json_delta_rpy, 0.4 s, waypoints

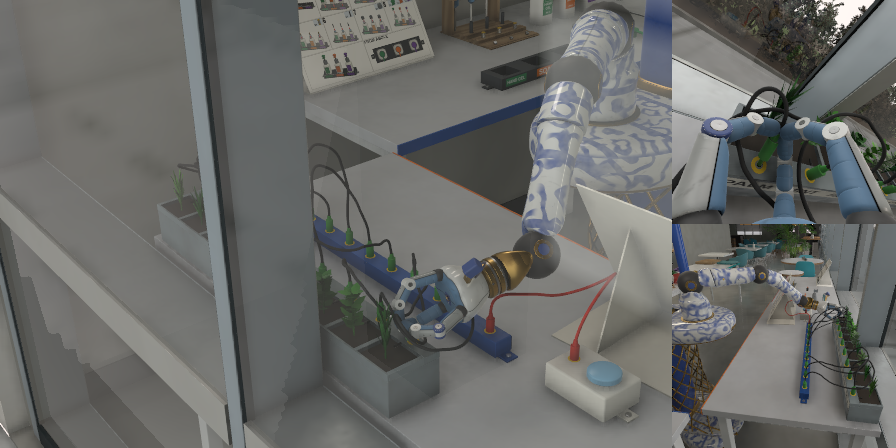R 811 283 121, 97 -19 -18, -17 -98 9, 3, tips 0 -14 133, 2 3 134, -9 7 132. Base. Camera 1644 1354 1013, -50 -73 -47, -81 59 -5

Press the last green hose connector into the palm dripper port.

{"arm": {"position": {"x": -8.4, "y": -1.3, "z": -6.0}, "rotation": {"roll": 2.9, "pitch": -0.4, "yaw": -0.1}, "grip": 0.00, "thumb": {"thumb_x": 0.0, "thumb_y": 9.5, "thumb_z": -6.4}, "index": {"index_x": -12.5, "index_y": -8.5, "index_z": -11.4}, "middle": {"middle_x": 7.7, "middle_y": -6.0, "middle_z": -6.5}}, "base": {"forward": -0.2, "left": 0.0, "turn_left": 0.0}}
